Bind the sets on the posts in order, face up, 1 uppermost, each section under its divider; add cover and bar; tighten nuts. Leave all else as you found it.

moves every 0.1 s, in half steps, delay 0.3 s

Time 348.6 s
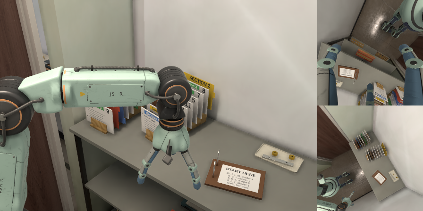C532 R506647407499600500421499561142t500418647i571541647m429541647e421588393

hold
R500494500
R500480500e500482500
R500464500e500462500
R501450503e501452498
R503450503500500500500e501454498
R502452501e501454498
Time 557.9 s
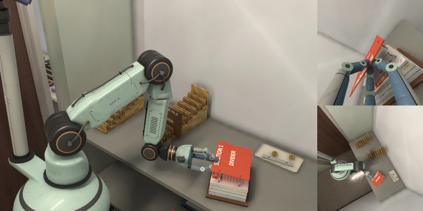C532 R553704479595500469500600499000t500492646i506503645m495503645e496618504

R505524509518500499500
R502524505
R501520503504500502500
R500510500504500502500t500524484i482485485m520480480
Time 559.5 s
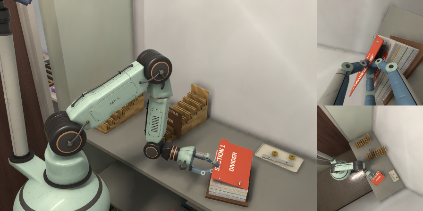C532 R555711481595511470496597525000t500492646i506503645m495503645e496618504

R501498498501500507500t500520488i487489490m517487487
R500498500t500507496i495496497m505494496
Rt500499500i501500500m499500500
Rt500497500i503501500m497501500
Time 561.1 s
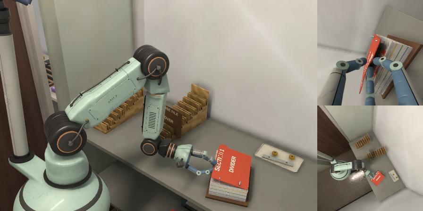C532 R550710483594517470492596527018t500483646i515509647m486509646e492613506

R453472554527528509500
R454470563532532511500
R457468571536536513500
R460468574538536514500
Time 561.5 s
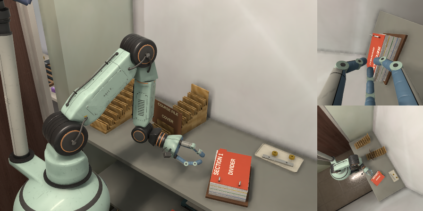C532 R539706490590523462492592538018t500483646i515509647m486509646e480604513

R460470579540538514500
R463468582540538514500
R464468585540536514500
R466470587540538514500
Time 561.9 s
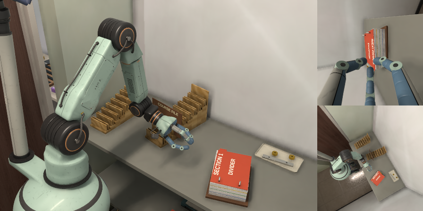C532 R527699506573545449498576564018t500483646i515509647m486509646e460589513

R468472586540538514500
R473472586540538514500
R473474584538538514500
R477476581538538514500
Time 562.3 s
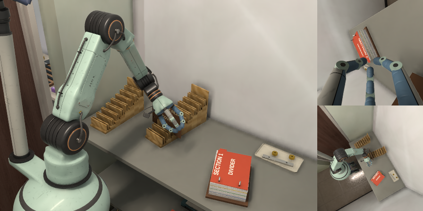C532 R519694522555565447510558581018t500483646i515509647m486509646e455585511

R479478580540538513500
R482482575540538513500
R484486569540538514500
R488490564538536514500
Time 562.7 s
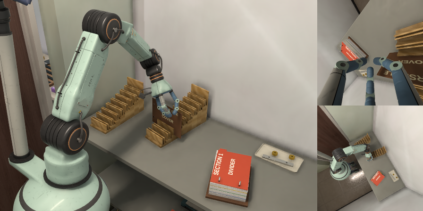C532 R511688543530586458533532589018t500483646i515509647m486509646e453584511

R491494559536536513500
R492498551534534512500
R495502543532530511500
R498506536527524509500
